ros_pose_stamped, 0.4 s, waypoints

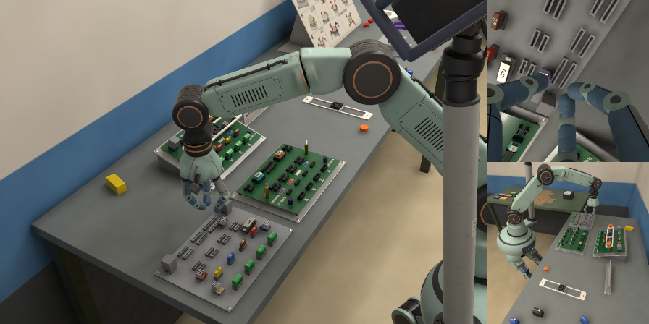R 414 402 77, 0 -1 -100, 96 29 -1, 15, tips 0 -32 146, 7 4 146, -6 3 146. Base. Camera -335 869 820, 64 -50 -59, -64 -76 -6
pose: {position: {x: 0.4138, y: 0.4025, z: 0.0775}, orientation: {x: -0.597, y: -0.802, z: 0.003, w: 0.000}}
gripper: {position: 0.0152}
thumb: {thumb_x: 0.0000, thumb_y: -0.0316, thumb_z: 0.1462}
index: {index_x: 0.0073, index_y: 0.0039, index_z: 0.1462}
middle: {middle_x: -0.0063, middle_y: 0.0026, middle_z: 0.1455}
base: {forward: 0.0000, left: 0.0000, turn_left: 0.000}

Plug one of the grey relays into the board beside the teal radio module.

pose: {position: {x: 0.3884, y: 0.5128, z: 0.0726}, orientation: {x: -0.597, y: -0.802, z: 0.000, w: 0.002}}
gripper: {position: 0.0130}
thumb: {thumb_x: 0.0000, thumb_y: -0.0317, thumb_z: 0.1462}
index: {index_x: 0.0051, index_y: 0.0028, index_z: 0.1451}
middle: {middle_x: -0.0050, middle_y: 0.0032, middle_z: 0.1451}
base: {forward: -0.0001, left: -0.0001, turn_left: 0.000}
